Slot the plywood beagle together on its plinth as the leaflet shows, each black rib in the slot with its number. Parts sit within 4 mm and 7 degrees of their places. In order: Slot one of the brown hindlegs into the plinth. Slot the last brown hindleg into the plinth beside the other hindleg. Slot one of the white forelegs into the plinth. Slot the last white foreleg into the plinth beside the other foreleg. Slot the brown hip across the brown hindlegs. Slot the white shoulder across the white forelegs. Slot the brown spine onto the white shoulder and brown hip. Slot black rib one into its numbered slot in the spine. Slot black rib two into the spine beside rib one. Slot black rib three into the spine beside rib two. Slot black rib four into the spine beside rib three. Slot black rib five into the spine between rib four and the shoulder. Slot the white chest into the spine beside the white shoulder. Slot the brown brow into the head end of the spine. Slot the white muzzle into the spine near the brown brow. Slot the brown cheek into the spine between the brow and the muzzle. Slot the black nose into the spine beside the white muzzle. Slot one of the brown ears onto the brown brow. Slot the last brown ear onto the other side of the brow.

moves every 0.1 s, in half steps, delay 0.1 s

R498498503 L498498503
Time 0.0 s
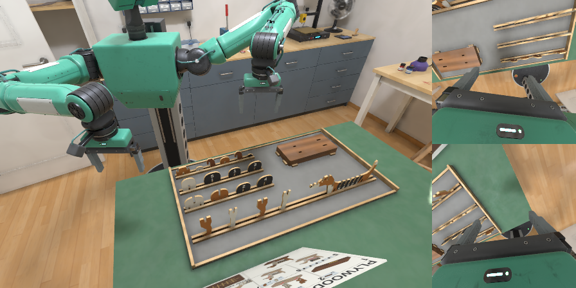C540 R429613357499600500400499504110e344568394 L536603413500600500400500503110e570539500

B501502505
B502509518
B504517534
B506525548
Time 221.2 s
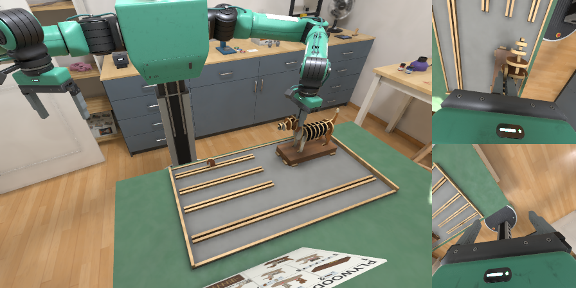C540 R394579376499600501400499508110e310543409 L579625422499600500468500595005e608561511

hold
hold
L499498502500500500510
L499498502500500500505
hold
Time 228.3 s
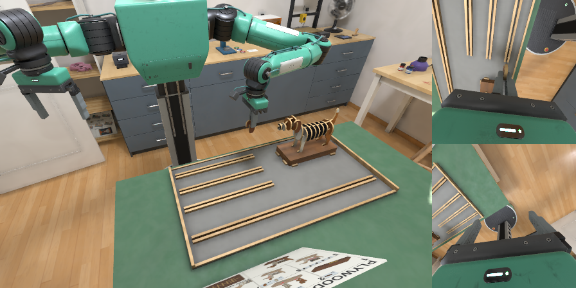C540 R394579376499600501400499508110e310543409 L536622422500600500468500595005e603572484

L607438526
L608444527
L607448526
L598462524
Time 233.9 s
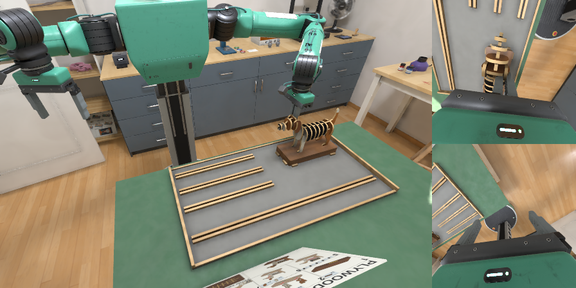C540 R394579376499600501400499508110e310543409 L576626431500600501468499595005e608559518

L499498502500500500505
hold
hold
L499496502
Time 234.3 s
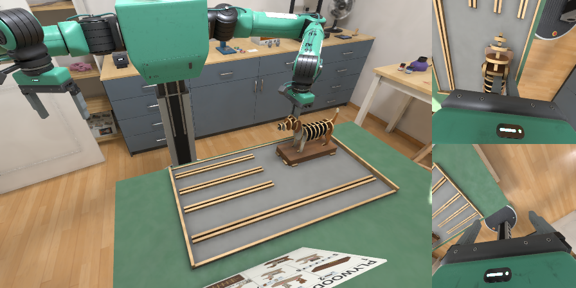C540 R394579376499600501400499508110e310543409 L576626431500600501468499595010e608559518

L499484502
L498466503
L498442506
L497426510
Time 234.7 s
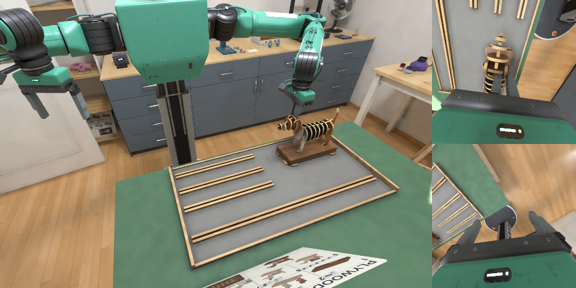C540 R394579376499600501400499508110e310543409 L576622431500600500468499595010e608558518

L492424527
L484432546500500500540
L476444573500500500540
L468456595500500500540
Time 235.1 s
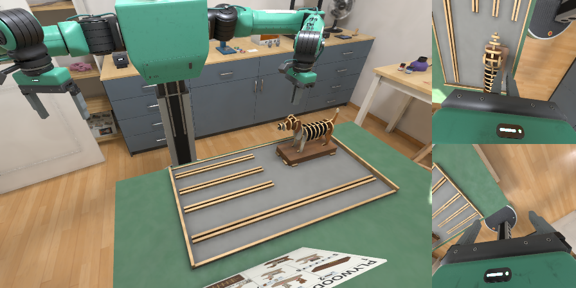C540 R394579376499600501400499508110e310543409 L574606436500600500468500595018e608553524

L467468596500500500520
L470478583e476470573
L477488561
L486492540
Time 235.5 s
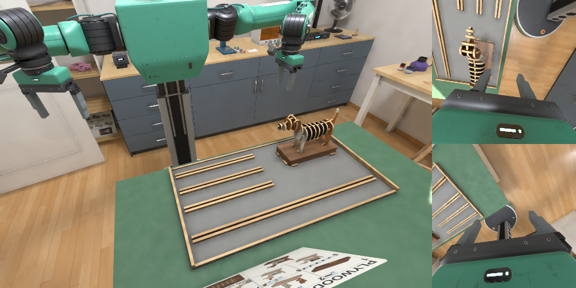C540 R394579376499600501400499509110e310543409 L568599456500600500468500595060e603544542

L494496523
L497498513
hold
hold
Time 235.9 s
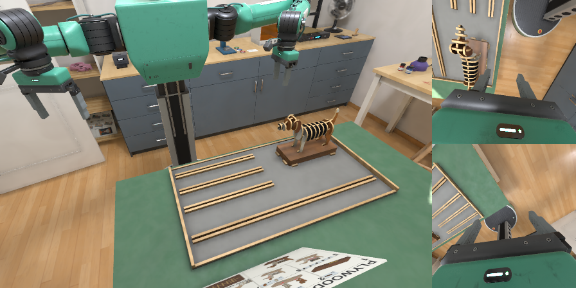C540 R394579376499600501400499508110e310543409 L566598462500600500468500595060e600542549

L498498503
hold
hold
hold
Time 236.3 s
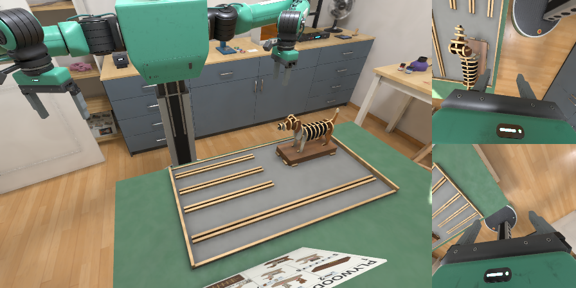C540 R394579376499600501400499508110e310543409 L566598462500600500468500595060e600542549

hold
hold
hold
hold
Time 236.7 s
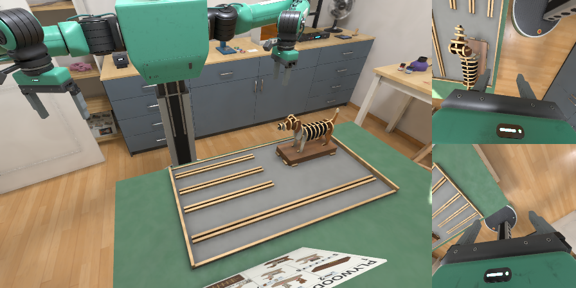C540 R394579376499600501400499508110e310543409 L566598462500600500468500595060e600542549

done
